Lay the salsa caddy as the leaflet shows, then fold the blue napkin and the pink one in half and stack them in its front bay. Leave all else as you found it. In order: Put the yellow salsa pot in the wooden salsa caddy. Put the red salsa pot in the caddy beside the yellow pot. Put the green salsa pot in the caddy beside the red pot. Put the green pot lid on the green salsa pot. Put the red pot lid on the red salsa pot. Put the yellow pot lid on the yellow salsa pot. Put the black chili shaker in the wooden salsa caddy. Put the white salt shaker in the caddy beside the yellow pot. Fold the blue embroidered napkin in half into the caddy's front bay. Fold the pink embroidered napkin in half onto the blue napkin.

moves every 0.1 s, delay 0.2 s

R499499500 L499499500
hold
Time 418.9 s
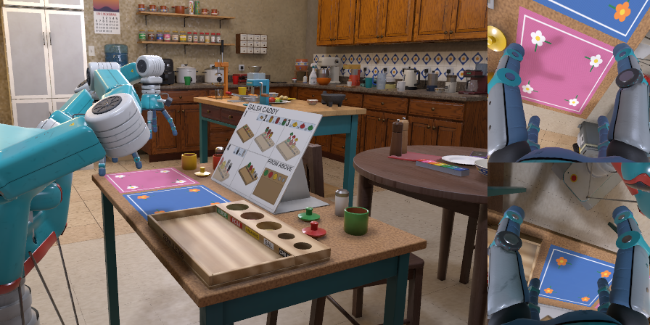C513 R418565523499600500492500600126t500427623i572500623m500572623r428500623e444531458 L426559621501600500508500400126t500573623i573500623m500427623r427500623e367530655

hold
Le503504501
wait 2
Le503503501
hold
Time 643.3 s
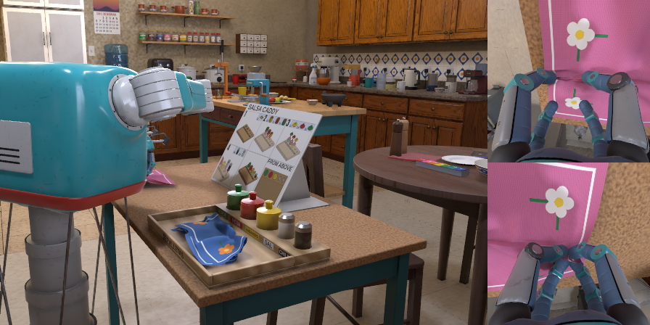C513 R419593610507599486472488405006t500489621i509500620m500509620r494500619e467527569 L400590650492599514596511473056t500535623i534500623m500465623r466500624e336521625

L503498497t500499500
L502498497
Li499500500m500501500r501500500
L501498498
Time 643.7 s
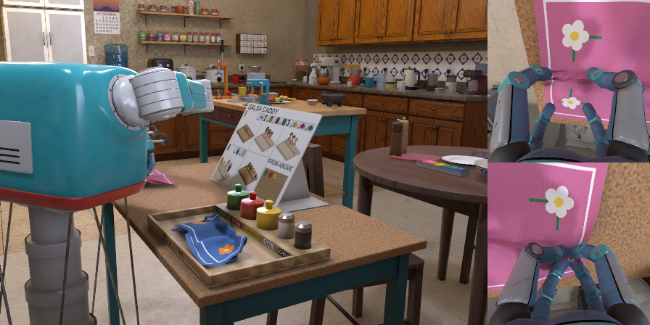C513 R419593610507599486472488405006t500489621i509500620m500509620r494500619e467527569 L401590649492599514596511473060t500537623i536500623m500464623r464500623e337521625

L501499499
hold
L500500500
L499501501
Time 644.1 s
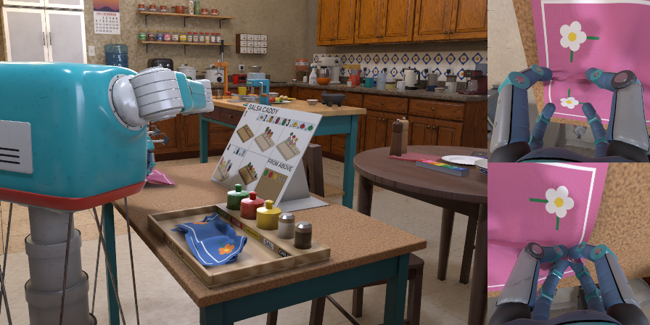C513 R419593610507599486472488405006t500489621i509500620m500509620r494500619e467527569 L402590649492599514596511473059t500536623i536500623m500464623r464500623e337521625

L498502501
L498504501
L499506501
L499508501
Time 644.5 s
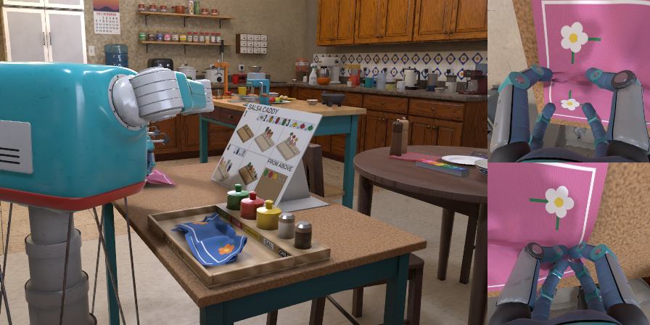C513 R419593610507599486472488405006t500489621i509500620m500509620r494500619e467527569 L401591649492599514596511473059t500536623i536500623m500464623r464500623e337522625

L499509501
L499510500
L499511499
L499509499
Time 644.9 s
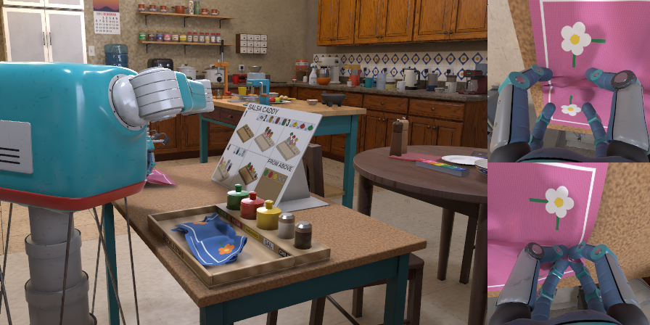C513 R419593610507599486472488405006t500489621i509500620m500509620r494500619e467527569 L401595650492599514596511473059t500536623i536500623m500464623r464500623e337524625

L499505499
L500501499
hold
hold
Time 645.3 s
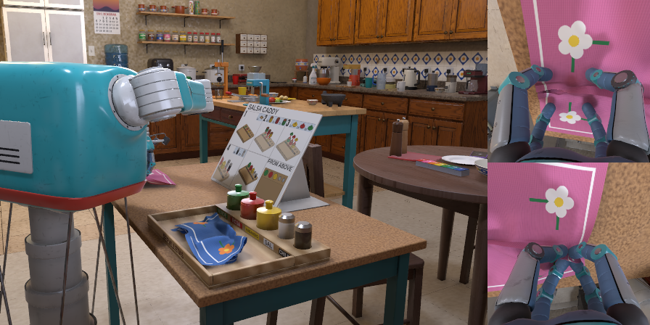C513 R419593610507599486472488405006t500489621i509500620m500509620r494500619e467527569 L401599650492599513596511473058t500536623i536500623m500464623r464500623e338526625

Lt500500501
hold
hold
L499501500500500501500t500500501
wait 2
Lt500501500
hold
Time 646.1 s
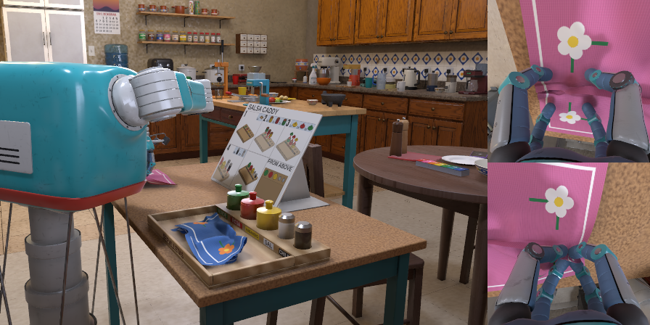C513 R419593610507599486472488405006t500489621i509500620m500509620r494500619e467527569 L401598650493599513595511472057t500535623i536500623m500464623r464500623e338526625

Lt500494500i494500500m500505500r505500500
L499501499t500488500i487500500m500512500r512500500
L499502498t500488500i487500500m500512500r512500500
L499502497t500497499i495500499m500504499r504500499
Lt500495498i493500498m500507498r507500498
L499502497t500495499i494500498m500506498r506500498
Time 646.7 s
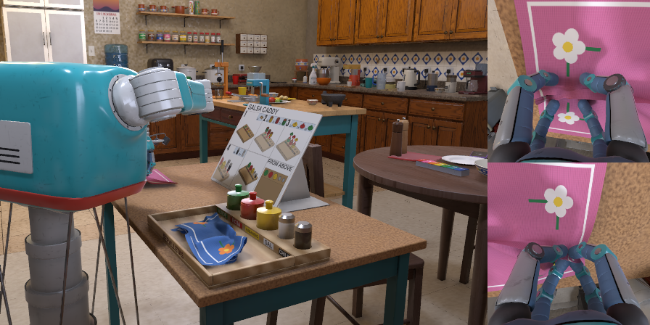C513 R419593610507599486472488405006t500489621i509500620m500509620r494500619e467527569 L401599650493599513596511473038t500526623i524500623m500475623r475500623e338526625

L499501496
L499501496
L499501496t500498500
L499501496i499500500m500502500r502500500
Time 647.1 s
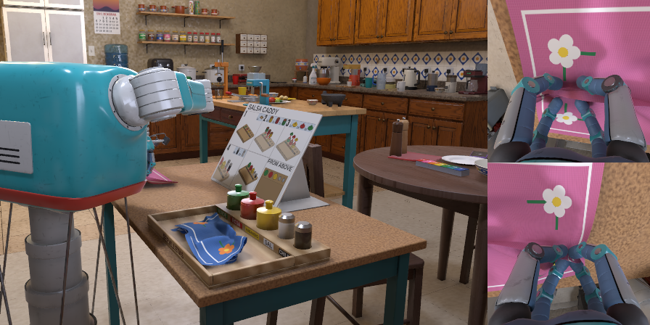C513 R419593610507599486472488405006t500489621i509500620m500509620r494500619e467527569 L402599649492599513596511473028t500522622i519500622m500480621r480500621e338526625

L499500496t500499500i498500500
L499500497t500499500
Lm500501500r501500500
Lm500501500r501500500
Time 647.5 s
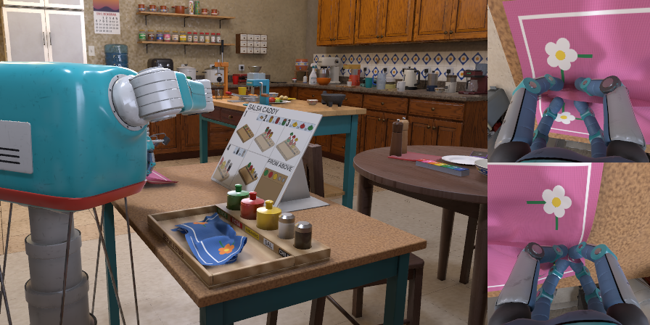C513 R419593610507599486472488405006t500489621i509500620m500509620r494500619e467527569 L402599648492599513596511473024t500519622i517500622m500482621r482500621e338526625

Li499500500
Li501500500
Lm500499501r499500501
Lt500501501
Li501500501m500498501r498500501
Li501500501
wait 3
Li501500500
hold
hold
Lt500502501
hold
hold
L500500498
L500500497t500498499i494500498m500505498r504500498
L501500496t500492497i486500494m500513494r512500494
Lt500487494i479500489m500520490r520500490
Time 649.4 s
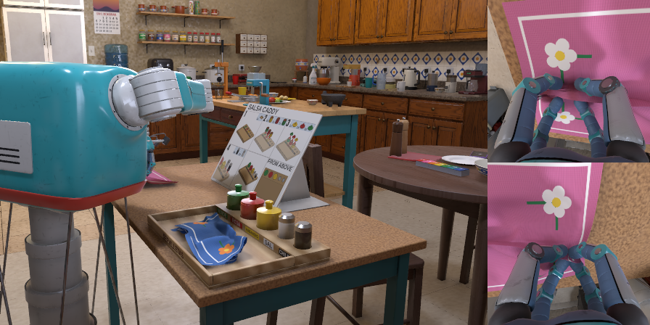C513 R419593610507599486472488405006t500489621i509500620m500509620r494500619e467527569 L402599648492599513596511473025t500519622i519500623m500480622r481500622e338526625

L501499497t500487494i482500489m500518490r518500490
L501499497i487500493m500513493r512500494
Lt500493497m500513493
L500498498i486500492r511500494
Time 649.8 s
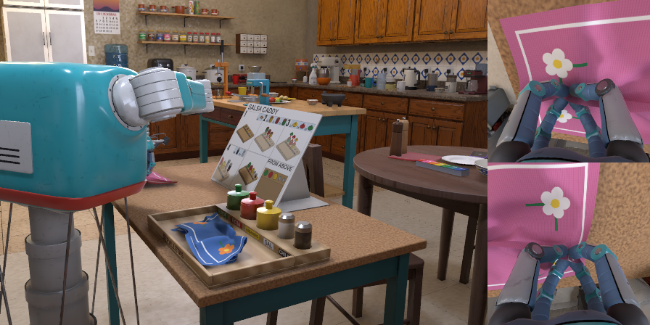C513 R419593610507599486472488405006t500489621i509500620m500509620r494500619e467527569 L402600647492599513595512473006t500510618i509500618m500491618r492500617e339526625

Lt500492496i485500491m500514492r512500493
Lm500515491
Lt500491495r513500493
Li484500491
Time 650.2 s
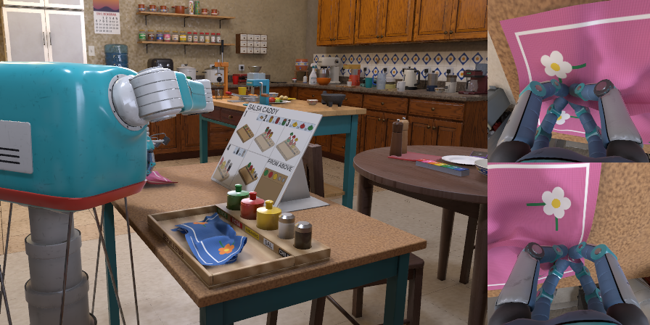C513 R419593610507599486472488405006t500489621i509500620m500509620r494500619e467527569 L403600646492599513595512473006t500510619i509500619m500491619r493500618e339526625

L500496499
L499493499r513500492
L499491499t500490495i484500490m500516491
L499490499501500499500r514500492
L499488499
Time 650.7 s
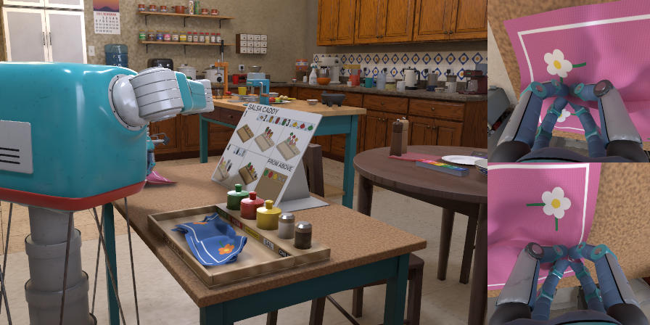C513 R419593610507599486472488405006t500489621i509500620m500509620r494500619e467527569 L402598646492599513595512473006t500510620i509500620m500491619r493500618e338525625

L499487499i483500489m500517490r514500491
L498487498t500489494r515500491
L498489498i482500489
L499493499m500517489
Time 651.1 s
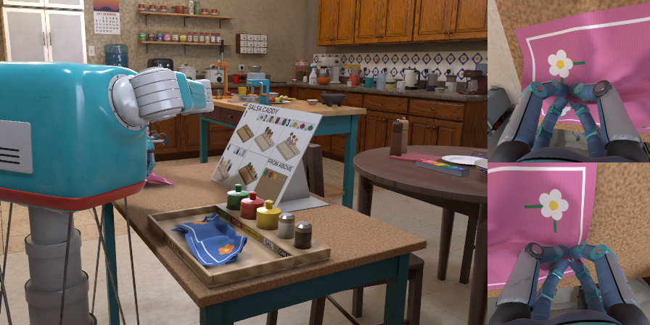C513 R419593610507599486472488405006t500489621i509500620m500509620r494500619e467527569 L402593646493599514596511473005t500510620i509500620m500491620r493500619e337522625

Lr515500490
Lm500518489
hold
Lt500488493
Lr516500490
Li481500488
hold
Lm500518488
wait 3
R500493499 L499492499
R500485499t500516490i479500485m500479485r519500486 L499485499t500484490i476500483m500523483r521500485
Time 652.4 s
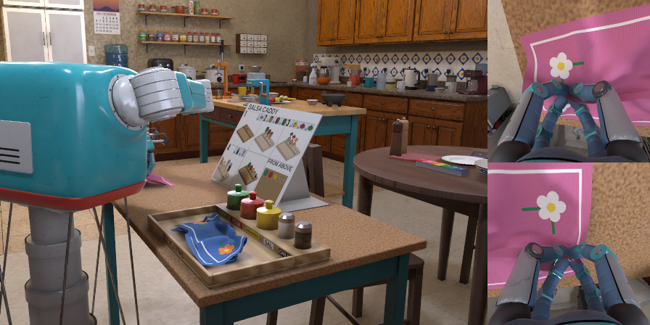C513 R419593610507599486472488405006t500489621i509500620m500509620r494500619e467527569 L402592646492599514596511473005t500509621i509500621m500491621r493500620e337521625

R500476499t500517489i477500484m500478484r520500485 L500476499t500483489i475500482m500524482r522500484
R500470499m500477484 L500470499i475500481r522500483
R500463498500499500500i477500483 L499463498500499500500
R501459497500497500500t500517489m500477483 L498459495500497500500
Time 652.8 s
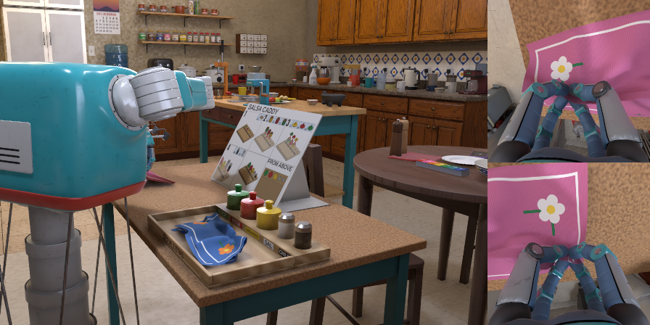C513 R419586610507599486472489405005t500489621i508500620m500508620r494500619e469522569 L402585646493599514596511473005t500509621i509500621m500491621r493500620e336517625

R505458493500493500500 L497458489500493500500
R509461487500489500500 L496461481500489500500
R511467480500486500500r521500485 L496467471500486500500
R512473475500484500500 L495473463500484501500m500524482
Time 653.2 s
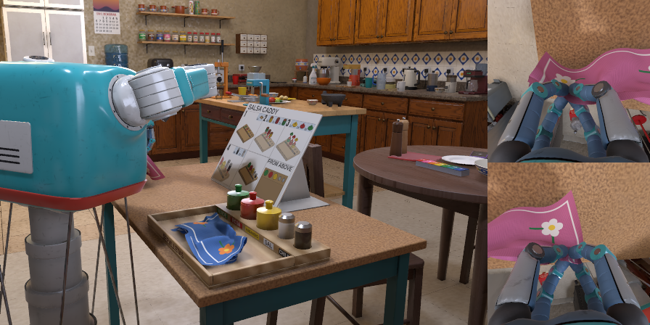C513 R420570608508599486479488403005t500489621i508500620m500508620r494500619e473512568 L401568642492599514597511480005t500509621i509500621m500491620r493500620e333508624

R513480471500483500500 L496479457500483501500
R514485468500483500500r521500484 L496485453500483500500
R514490467500483499500 L497490451500483500500e504488497
R513493467500483499500 L498493450499482500500e509487496
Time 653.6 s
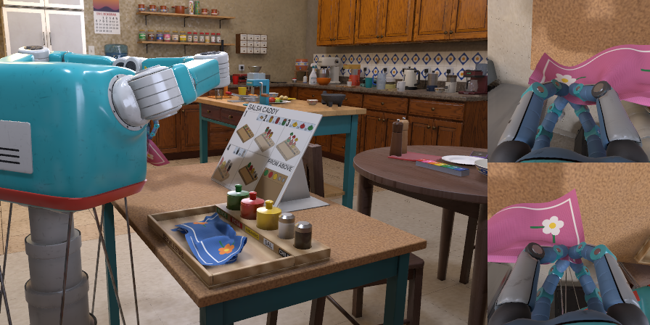C513 R426560597511599489503489401006t500489621i508500620m500508620r494500619e484506564 L399558626489599511599511503004t500509621i509500621m500491620r493500620e333502623

R511494469500484500500 L499494452499483500500e510491497
R510495472500485500500 L499494456500484500500m500524482e512493497
R508496479500486500500 L499495463500486500500e511493497
R506496486499488500500 L499496472500488500500
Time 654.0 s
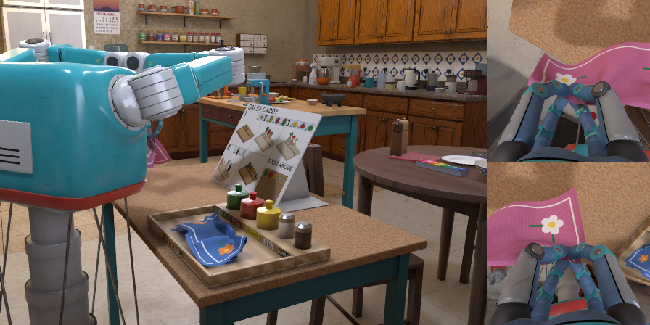C513 R432557584514599492527489404006t500489621i508500620m500508620r494500619e493504559 L398555605487599508596511527004t500509621i509500621m500491620r493500620e337497622

R503497492 L499498484500493501500
R500498497500498500500 Lr523500483
hold
hold
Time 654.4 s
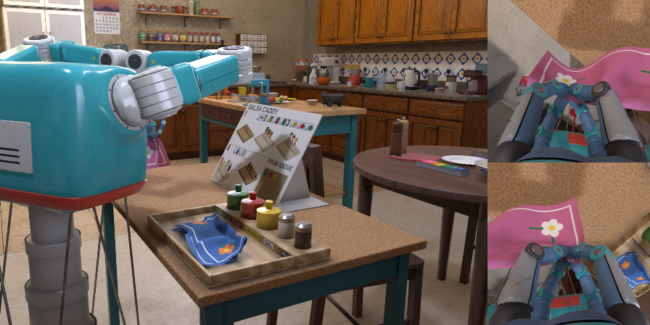C513 R434556579515599494539488409006t500489621i508500620m500509620r494500619e495504557 L398554595485599506591511540004t500509621i509500621m500492620r493500620e340495621

hold
R500499499
B500500497
B499500491
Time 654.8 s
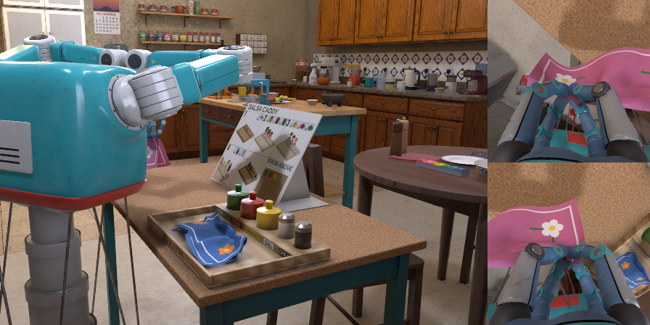C513 R434556579515599494540489409006t500489621i508500620m500509620r494500619e495504557 L398555595485599506591512540004t500509621i509500621m500492620r493500620e340495621

B499500483
B498500475
L500498498 B497499468
R500499499 B497498461
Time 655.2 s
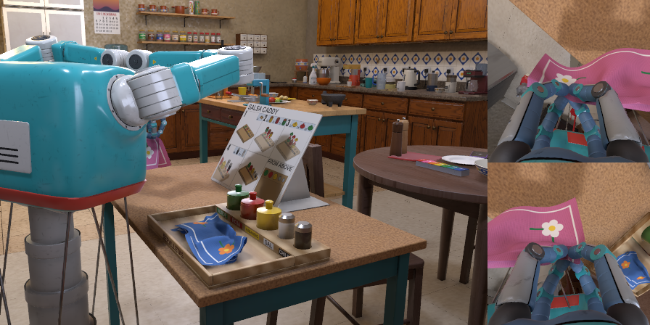C513 R436556577514599494537489408006t500489621i508500620m500509620r494500619e496504553 L400555595485599506592512538004t500509621i509500621m500492620r493500620e344495623

B497497456
B496495450
B495494444
L500499500 B495492436
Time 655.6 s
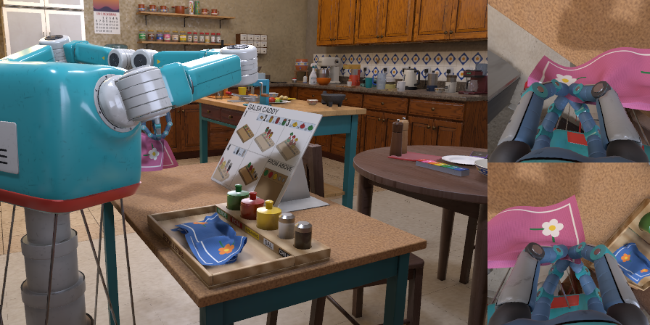C513 R442556571514599492526489404006t500489621i508500620m500509620r494500619e499504539 L408554592486599508596512527004t500509621i509500621m500491620r493500620e356495626

R501499499 B494490431
L502499500 B493488427
L500499499 B492486422
B491483419
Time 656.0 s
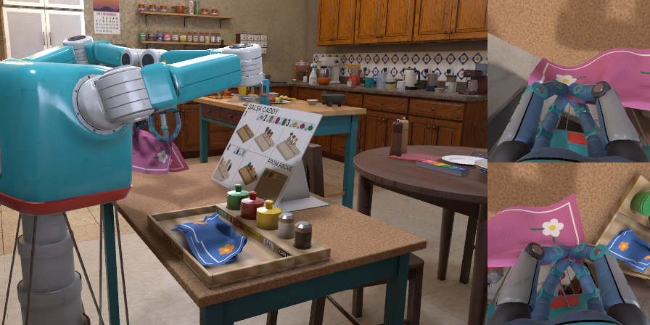C513 R450556560512599490509489401005t500489621i508500620m500508620r494500619e501504517 L421554587487599510599512510004t500509621i509500621m500491620r493500620e377495630

B490481416
B490478411
R500499500500501500500 B490476408
R501499499 L501499499 B490473407
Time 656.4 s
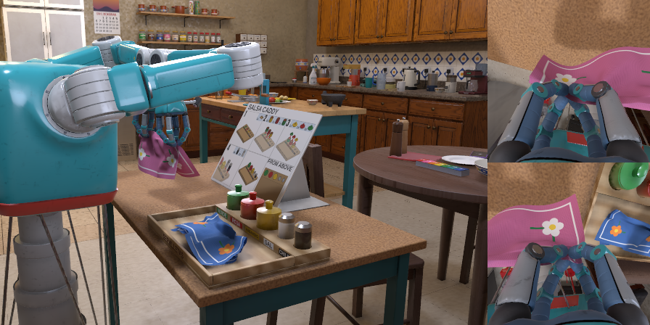C513 R457556545510599487487489401005t500489621i508500620m500508620r494500619e497504491 L434554577490599513599512488004t500509621i509500621m500491620r493500620e401495629

B490470409
B491466409
B491463407
B492461406
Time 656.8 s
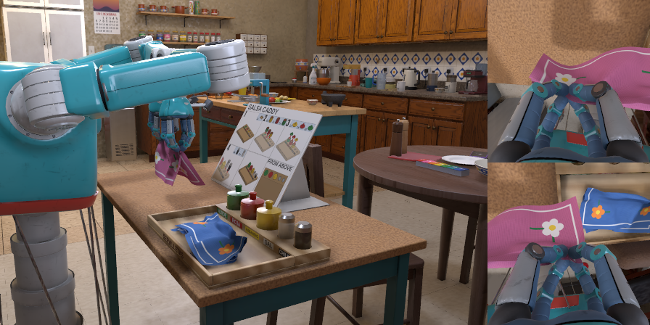C513 R461556526506599485463489408005t500489621i508500620m500508620r494500619e487504465 L447554564493599515593512465004t500509621i508500621m500491620r493500620e427495622

B494458402
B496456398
B498454404
B500451415
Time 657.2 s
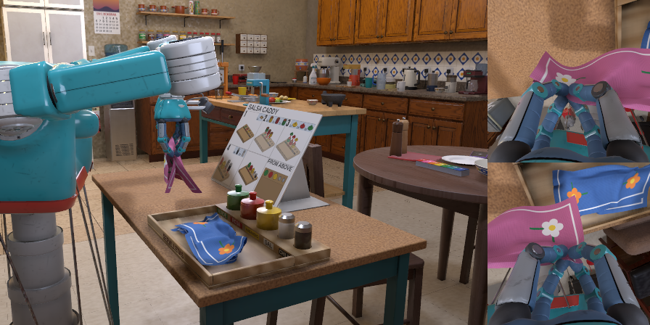C513 R459556509503599484443489418004t500489621i508500620m500508620r494500619e471504443 L454554549497599516582511445004t500509621i508500621m500491620r493500620e449495609

B502448433
B503445457
L500499501499500500500 B502443469
B501441466
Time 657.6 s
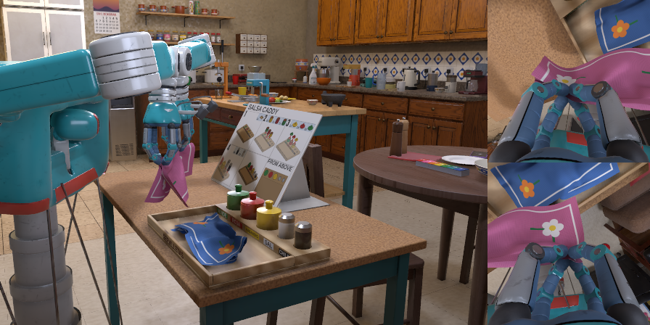C513 R457556489498599485423489437004t500489621i508500620m500507620r494500619e452504424 L462554528501599516564512424004t500509621i508500621m500491620r493500620e471495590

B500441457
B500439462
B501438475
L500499503 B501437481
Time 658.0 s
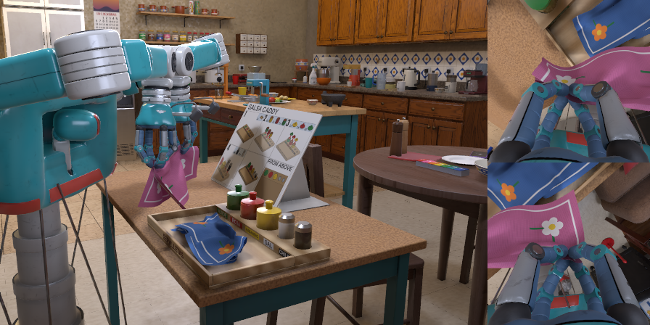C513 R454556481497599485417489446004t500490621i508500620m500507620r494500619e443504417 L464554519503599515556511418004t500509621i508500621m500491620r493500620e480495581

R498498500500499500500 B501435492
B501434502
hold
R499498501
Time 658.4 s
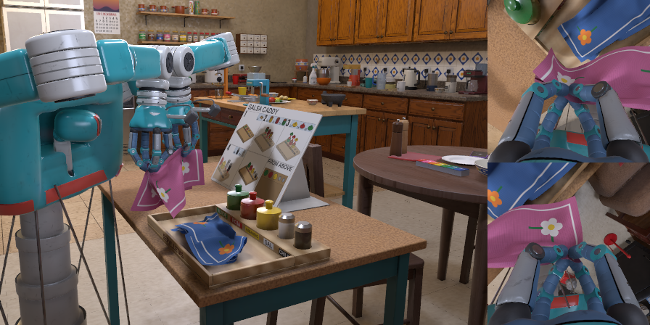C513 R453556477496599485414488450004t500490621i509500620m500507620r494500619e439504414 L465555515504599515551511415004t500509621i508500621m500491620r493500620e484495576

hold
hold
hold
hold
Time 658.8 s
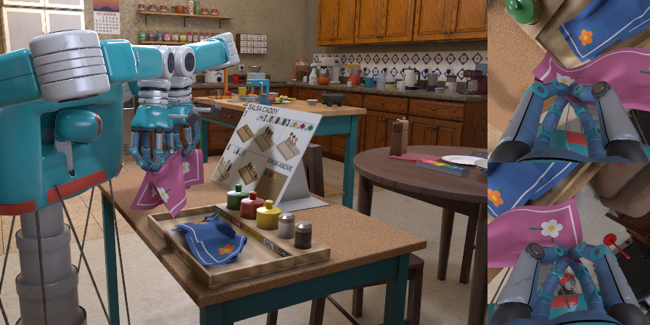C513 R454556478496599485415488449004t500490621i509500620m500507620r494500619e440504415 L465555516504599515551511415004t500509621i508500621m500491620r493500620e483495577

hold
hold
R499499500
hold
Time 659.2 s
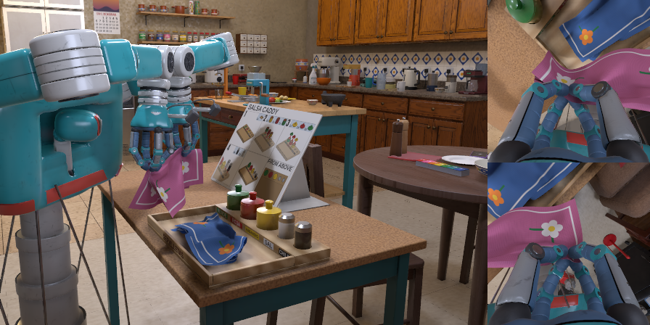C513 R454556478496599485415488449004t500490621i509500620m500507620r494500619e440504415 L465555516504599515551511415004t500509621i508500621m500491620r493500620e484495577

B500500501
R499498501
hold
hold
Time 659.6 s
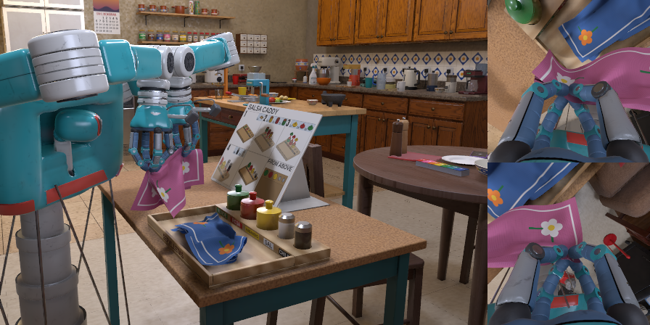C513 R453556478496599485414488450004t500490621i509500620m500507620r494500619e439504415 L465554516504599515551511415004t500509621i508500621m500491620r493500620e484495576

L500499501
hold
hold
hold
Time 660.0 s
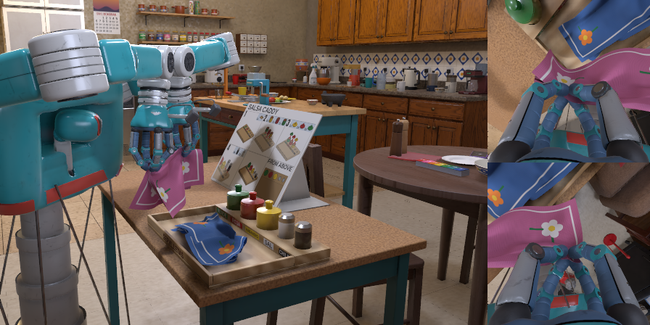C513 R453556478496599485414488450004t500490621i509500620m500507620r494500619e439504415 L465555516504599515551511415004t500509621i508500621m500491620r493500620e484495577

hold
hold
hold
R500500492500495500500 L494500494500495500500
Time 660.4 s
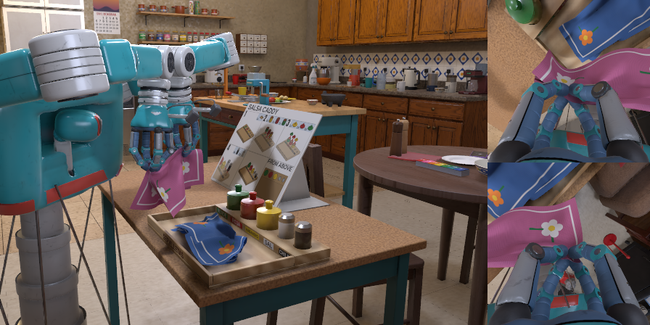C513 R454556478496599485415488449004t500490621i509500620m500507620r494500619e439504415 L465555516504599515551511415004t500509621i508500621m500491620r493500620e484495577

R502501484500489500500 L488501488500489500500
R502502478500485499500 L482502482500485500500
R501503477500483499500 L478502481500483500500
R499503477499482500500 L474503479500482500500
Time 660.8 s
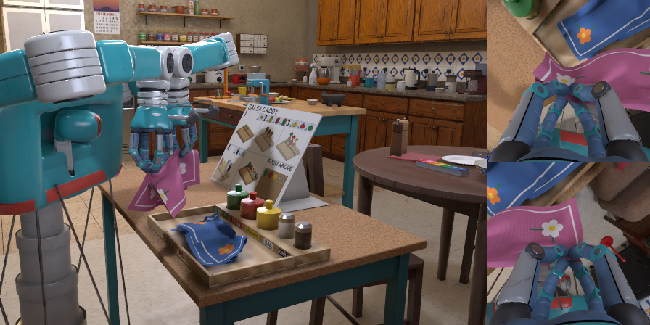C513 R454557473497599485420488441004t500490621i508500620m500507620r494500619e437505410 L462555512502599515560511421004t500509621i508500621m500491620r493500620e483495571

R498503477499482500500 L473503478500482499500
R497503479500482499500 L473503478500482499500
R496504481500482499500 L473504478500482500500
R496506483500482500500 L473506479500482500500
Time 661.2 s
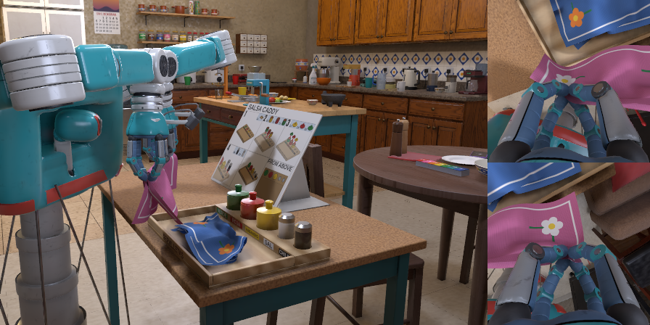C513 R454559463501599484439488422004t500489621i508500620m500507620r494500619e432507401 L452557503498599516579511439004t500509621i508500620m500492620r493500620e481495559

R496508484500483500500 L474508479500483500500
R495513486499485500500 L476513480500485500500
R496518488499487499500 L479518482499487500500
R498524490500490500500 L485524486499490500500
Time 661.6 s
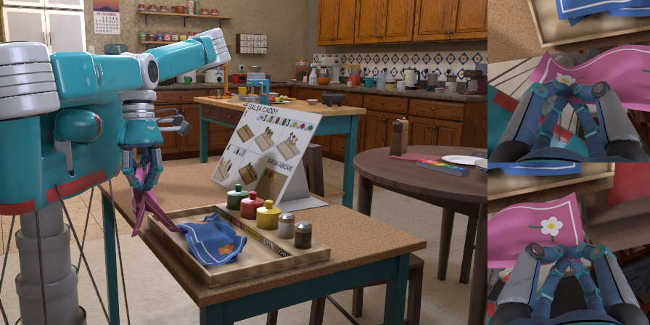C513 R453562456505599485461489409005t500489621i508500620m500508620r494500619e427510394 L440561494494599515592511461003t500509621i508500620m500492620r493500620e477496547

R500528492500494500500 L492529489500493500500
R501530493500497500500 L498530491
R502529494 L501528494
R503524495 L502524495
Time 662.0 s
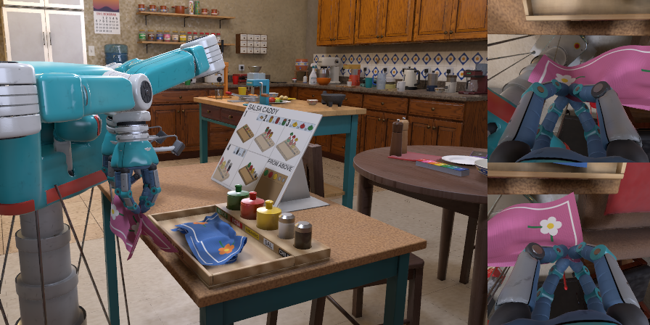C513 R453573452507599486473488404005t500489621i508500620m500508620r494500619e424518391 L435572487492599514596511474003t500509621i508500620m500492620r493500620e475502540

R504518496 L504518496
R508509500 L507509500
R512502506 L513503506
R518499511 L519500511
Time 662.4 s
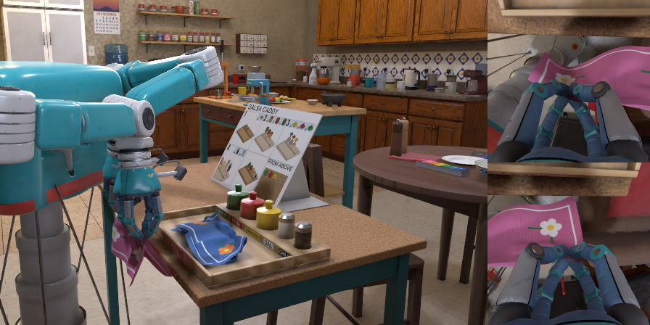C513 R455583450507599486473488404005t500489621i508500620m500508620r494500619e424523390 L437582485492599514596511474003t500509621i508500620m500492620r493500620e475507538

R523499513 L523499513
R527499515 L526499515
R529499516 L528499517
R529499517 L529499517
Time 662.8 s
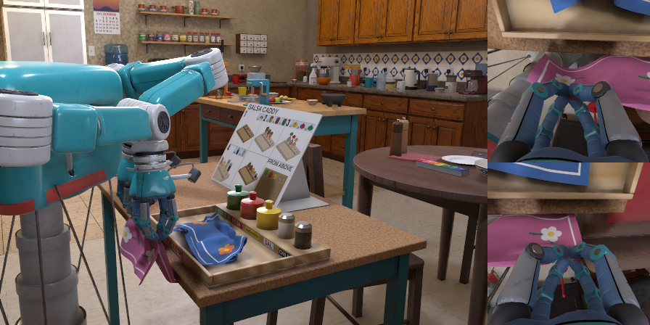C513 R463584454507599486473488404005t500489621i508500620m500508620r494500619e430524397 L446582490492599514596511474003t500509621i508500620m500492620r493500620e479507546

R529499517 L530499516
R530499516 L530499516
R530499516 L530499517
R530499517 L529500517
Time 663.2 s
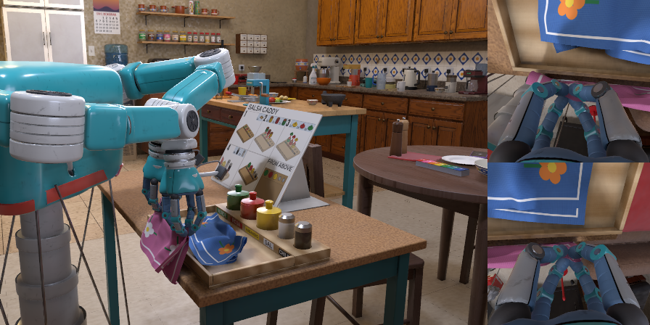C513 R476584462507599486473488404005t500489621i508500620m500508620r494500619e437524407 L459583497492599514596511474003t500509621i508500620m500492620r493500620e483507557

R529500517 L529500517
R529502516 L529502517
R528504515 L528505516
R524507513 L524507513
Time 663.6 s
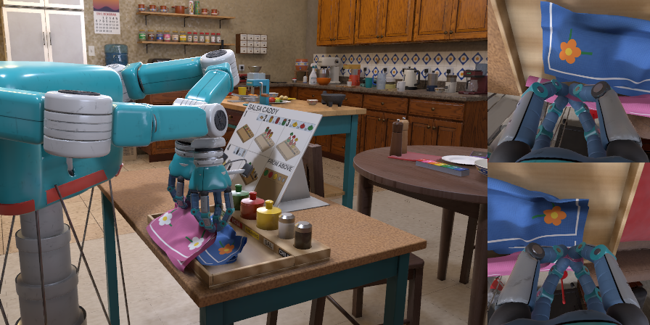C513 R489585469507599486473488404005t500489621i508500620m500508620r494500619e443525420 L472583504492599514596511474003t500509621i508500620m500492620r493500620e485508566

R519508510 L519508510
R512507507 L512507507
R508505505 L508505505
R503502503500500499500
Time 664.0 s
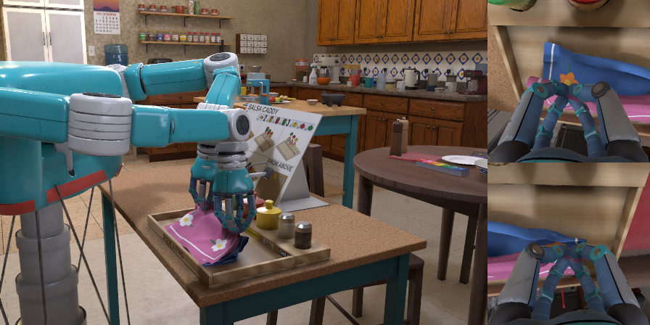C513 R499588474507599486473488404005t500489621i508500620m500508620r494500619e446527430 L482587510492599514596511474003t500509621i508500620m500492620r493500620e486510571

hold
hold
hold
hold
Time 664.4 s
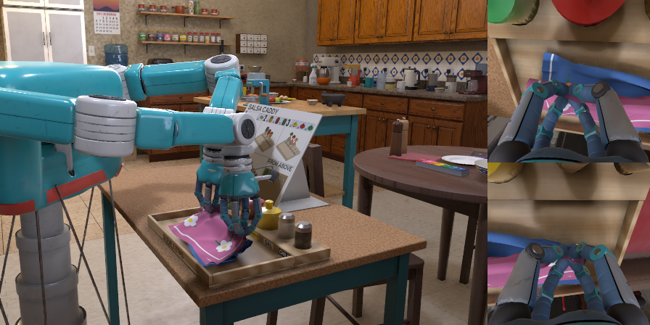C513 R501589475507599486473489404005t500489621i508500620m500508620r494500619e446528431 L483588510493599514596511474003t500509621i508500620m500492620r493500620e486511571

hold
hold
R500498500
hold
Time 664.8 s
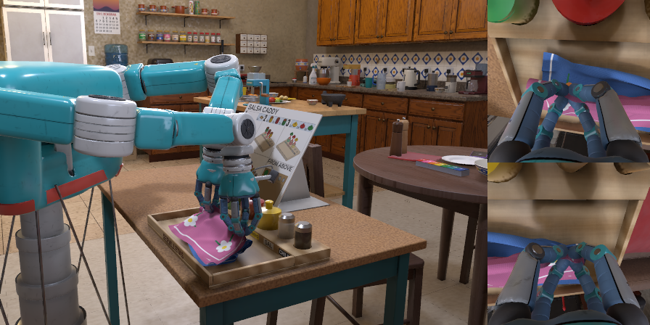C513 R501589475507599486473489404005t500489621i508500620m500508620r494500619e446528431 L483588510493599514596511474003t500509621i508500620m500492620r493500620e486511571

hold
hold
hold
hold
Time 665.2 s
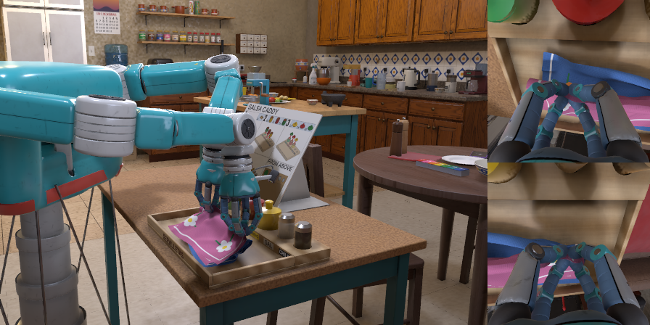C513 R501589475507599486473489404005t500489621i508500620m500508620r494500619e446528431 L483588510493599514596511474003t500509621i508500620m500492620r493500620e486511571

hold
R500500500500501500500 L502501502500501500500
R502501500500503500500 L505504504500503500500
R503501501500505500500 L508506505500504500500
R502501502500505500500 L508506505500504500500
